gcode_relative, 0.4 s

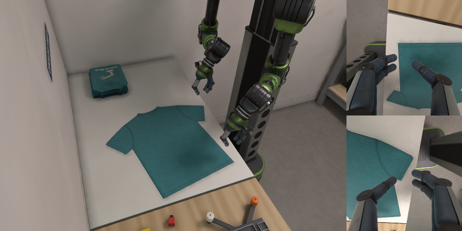R 264 -11 937, 0 0 -100, -100 0 0, 32, tips 0 -25 145, 12 24 146, -12 24 146. L 347 328 937, 0 0 -100, 100 -9 0, 32, tips 0 25 145, 12 -24 146, -12 -24 146. Base. Camera 953 839 1791, -38 -62 -69, -86 50 2

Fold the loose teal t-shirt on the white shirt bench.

T1 G91 G1 X0.5 Y-0.4 Z-34.5 A0.0 B0.0 C0.0 S31.9
T2 G91 G1 X0.2 Y0.3 Z-33.4 A0.0 B0.0 C0.0 S31.9
